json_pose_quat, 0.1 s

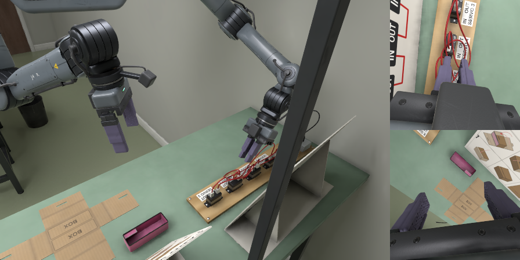R 375 78 338, 10 14 -99, 95 -32 5, 94. L 312 443 120, 18 -48 -86, -93 -35 1, 16. Base. Camera 878 81 708, -76 25 -60, 29 96 2
{"right": {"position": [0.375, 0.078, 0.338], "rotation": [0.028, -0.808, -0.583, -0.079], "gripper": 0.094}, "left": {"position": [0.312, 0.443, 0.120], "rotation": [0.152, 0.795, -0.547, 0.215], "gripper": 0.016}, "base": [0.000, 0.000, 0.000]}

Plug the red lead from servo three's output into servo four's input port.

{"right": {"rotation": [0.027, -0.809, -0.582, -0.078]}, "left": {"position": [0.301, 0.439, 0.133], "rotation": [0.153, 0.794, -0.547, 0.215], "gripper": 0.056}}
